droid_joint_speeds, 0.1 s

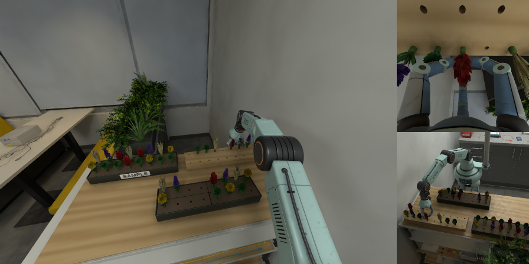R joints 15 50 48 9 54 -79, 724 -174 112, 37 0 -93, 47 86 18, 38, tips 0 -28 146, 23 14 146, -23 14 146. Torso joints 270. Base. Camera 61 193 660, 83 -16 -54, -19 -98 0

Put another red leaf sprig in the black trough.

[0.00, 0.00, 0.00, 0.00, 0.00, 0.00, 0.85, 0.000, 0.039, -0.010, -0.045, -0.023, -0.016, 0.043, -0.024, -0.017, 0.000, 0.000, 0.000, 0.00]
